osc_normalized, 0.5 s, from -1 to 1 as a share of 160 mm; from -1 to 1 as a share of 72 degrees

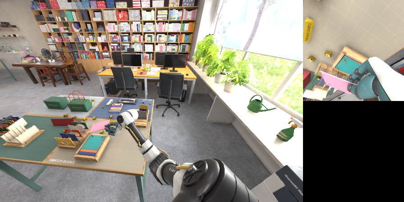R 618 -208 181, 80 59 -10, -18 9 -98, 0, tips 15 38 125, 24 51 126, 6 53 126, -10 41 61, -22 40 55. Base. Head -46 32. Camera 54 -68 712, 59 -60 -54, -72 -70 0

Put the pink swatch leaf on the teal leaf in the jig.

[0.003, -0.002, -0.002, 0.000, 0.000, 0.000, 1.00, 0.000, 0.000, 0.000, 0.000, 0.000, 0.000, 0.000, 0.000, 0.000, 0.000, 0.000, 0.000, 0.000, 0.000, 0.000, 0.300, 0.910, -0.142, 0.000, 0.000]
